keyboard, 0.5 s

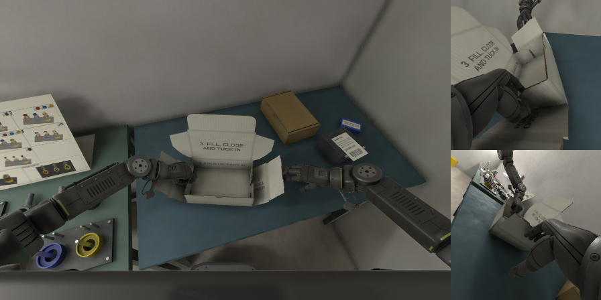R 225 614 280, -45 88 13, -84 -47 26, 69, tips 13 -2 105, 17 79 107, 4 80 105, -11 82 102, -23 81 90. L -130 665 306, 23 97 -1, -92 22 -34, 0, tips 10 -33 88, 16 -45 91, 5 -37 53, -9 -36 46, -18 -35 43. Base. Head 0 56. Camera 704, 0 83 56, 100 0 0

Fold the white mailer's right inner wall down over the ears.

R> a96 r18 w6 k1 l5 x21 thumb 1 19 1 index 0 -5 2 middle 0 -5 0
